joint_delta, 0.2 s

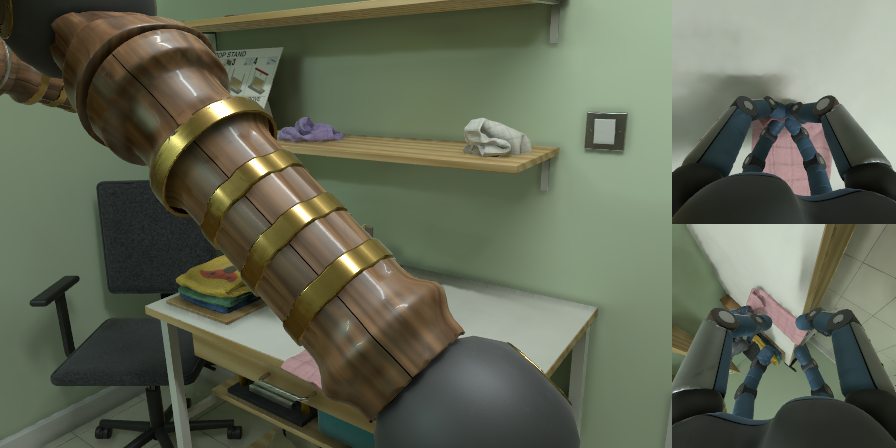R joints 97 59 -132 120 39 -24 -105, 555 -232 109, 61 51 -61, -75 61 -24, 54, tips 0 -37 179, 36 0 179, 0 37 179, -37 0 179. L joints 15 75 -118 73 58 -42 -148, 809 -28 58, 39 -16 -91, 60 -70 38, 4, tips 0 12 175, 11 3 173, -2 -12 174, -12 0 175. Torso joints 452. Base. Camera -189 -724 617, 76 59 -28, 61 -79 -4

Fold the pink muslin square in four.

R500500500500500501500499t500500500i499500500m500499500r501500500 L483488500463512503483496t500485491i478496485m501524483r525500482 B500500500
